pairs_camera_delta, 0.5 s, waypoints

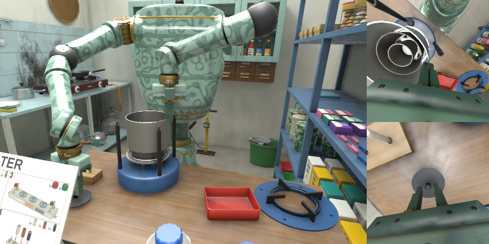R -338 210 714, -3 95 31, 92 15 -35, 28. L -49 -13 804, -1 95 30, 99 -2 12, 2. Base. Camera 463, 2 -95 -30

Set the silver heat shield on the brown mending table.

R: position x=+29 y=-132 z=-13 rotation rx=+0.4 ry=+0.5 rz=+0.0 | L: position x=+14 y=-103 z=-57 rotation rx=+0.0 ry=-0.1 rz=+0.2 grip=-2 | base forward=+0 left=+0 turn_left=+0.0
